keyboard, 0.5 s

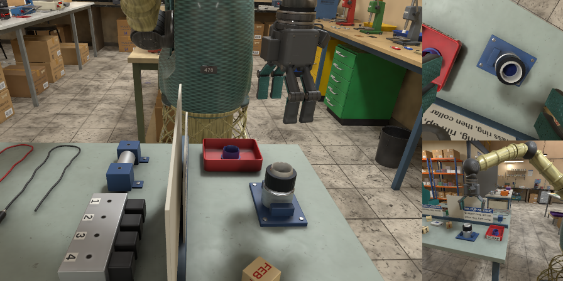R 140 214 544, 0 100 -1, 24 -1 -97, 112. Base. Camera 1270, 2 46 89, 100 -4 0

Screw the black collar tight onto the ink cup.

> a1 r8 w9
